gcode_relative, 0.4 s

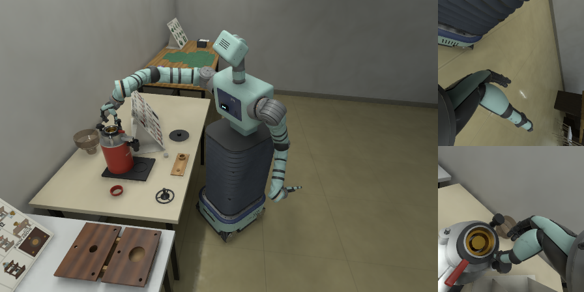R 652 -273 995, -1 0 -100, 65 -76 -1, 40, tips 20 11 105, 17 64 105, 3 64 105. L -130 397 582, -89 44 7, 31 49 81, 81, tips 13 10 103, 18 -89 104, 3 -90 105. Base. Camera 882 799 1633, -52 -59 -62, -77 63 5

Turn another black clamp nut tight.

T1 G91 G1 X-18.4 Y-7.8 Z-0.1 A0.0 B0.0 C0.0 S31.6
T1 M100 (thumb) -4.0 3.2 -0.5
T2 G91 G1 X-0.3 Y-1.0 Z0.6
